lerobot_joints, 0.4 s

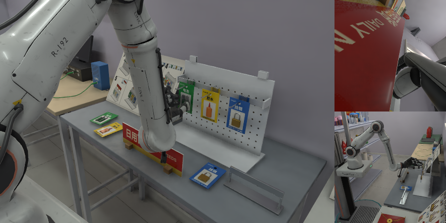R joints -2 45 121 -1 -94 -51, 743 115 157, 99 -12 -4, 12 99 7, 26, tips 19 44 176, 33 88 178, 9 93 177, -14 60 80, -31 59 73. Torso joints 561. Base. Camera -4 -363 542, 73 53 -43, 59 -81 1
{"j1.pos": -1.7, "j2.pos": 45.0, "j3.pos": 121.5, "j4.pos": -0.5, "j5.pos": -94.1, "j6.pos": -50.9, "grip.pos": 19, "thumb_x.pos": 19.2, "thumb_y.pos": 43.7, "thumb_z.pos": 176.4, "index_x.pos": 33.4, "index_y.pos": 88.0, "index_z.pos": 177.7, "middle_x.pos": 9.1, "middle_y.pos": 93.5, "middle_z.pos": 177.4, "ring_x.pos": -14.0, "ring_y.pos": 60.4, "ring_z.pos": 80.3, "little_x.pos": -31.1, "little_y.pos": 59.1, "little_z.pos": 72.6, "t1.pos": 560.7, "forward.pos": 0.0, "left.pos": 0.0, "turn_left.pos": 0.0}

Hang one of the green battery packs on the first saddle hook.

{"j1.pos": -1.7, "j2.pos": 45.0, "j3.pos": 121.5, "j4.pos": -0.6, "j5.pos": -94.0, "j6.pos": -50.8, "grip.pos": 34, "thumb_x.pos": 21.6, "thumb_y.pos": 32.2, "thumb_z.pos": 176.6, "index_x.pos": 33.2, "index_y.pos": 100.6, "index_z.pos": 177.6, "middle_x.pos": 8.9, "middle_y.pos": 100.5, "middle_z.pos": 177.5, "ring_x.pos": -13.9, "ring_y.pos": 57.6, "ring_z.pos": 89.2, "little_x.pos": -29.8, "little_y.pos": 56.2, "little_z.pos": 80.3, "t1.pos": 560.6, "forward.pos": 0.1, "left.pos": 0.1, "turn_left.pos": 0.0}
